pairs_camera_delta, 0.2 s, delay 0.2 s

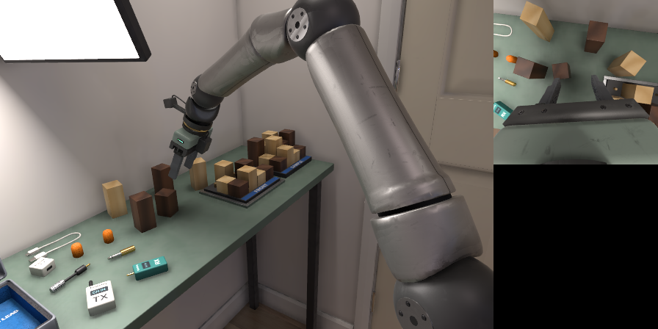R -166 10 927, -36 78 51, 40 -36 84, 60. Base. Camera 462, -5 -93 -37

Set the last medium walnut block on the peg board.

position x=-31 y=+30 z=-17 rotation rx=-0.3 ry=-2.3 rz=-0.9 | base forward=+0 left=+0 turn_left=+0.0
